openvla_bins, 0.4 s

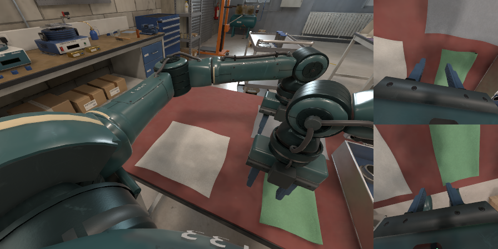R 173 138 336, 0 76 65, 88 31 -37, 50. L 260 27 470, -1 76 64, 87 32 -37, 50. Base. Head 43 40. Camera 414, 0 -77 -64

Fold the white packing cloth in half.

128 128 128 128 128 128 116 128 128 128 128 128 128 116 111 180 128 128 128
